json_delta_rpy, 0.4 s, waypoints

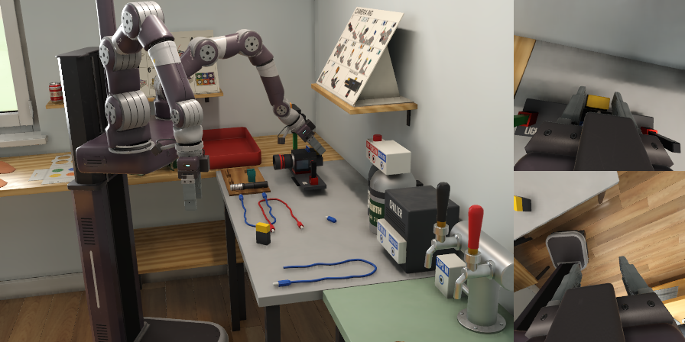R 293 -367 228, 0 1 -100, 12 -99 -1, 71. L 534 459 127, 60 22 -77, 35 -94 1, 50. Base. Camera 747 -1725 766, -20 93 -31, 98 19 -4

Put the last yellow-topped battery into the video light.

{"right": {"position": {"x": -0.2, "y": -0.1, "z": 0.1}}, "left": {"position": {"x": -7.8, "y": -4.7, "z": 20.3}, "rotation": {"roll": 0.5, "pitch": 0.3, "yaw": -0.3}}, "base": {"forward": 0.1, "left": -0.2, "turn_left": 0.0}}
